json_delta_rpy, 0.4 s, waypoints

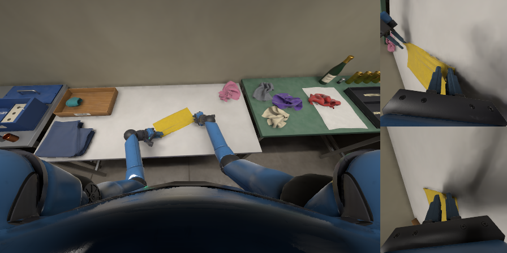R 661 -39 28, 60 36 -71, -61 -36 -70, 16. L 507 217 27, 37 -60 -71, -37 60 -71, 16. Base. Head 0 60. Camera 97 0 861, 50 0 -87, 0 -100 0

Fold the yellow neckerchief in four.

{"right": {"position": {"x": -21.5, "y": -25.3, "z": 6.1}, "rotation": {"roll": 0.0, "pitch": -0.1, "yaw": 0.0}}, "left": {"position": {"x": -18.6, "y": 30.3, "z": 6.4}}, "base": {"forward": 0.1, "left": 0.0, "turn_left": 0.0}}
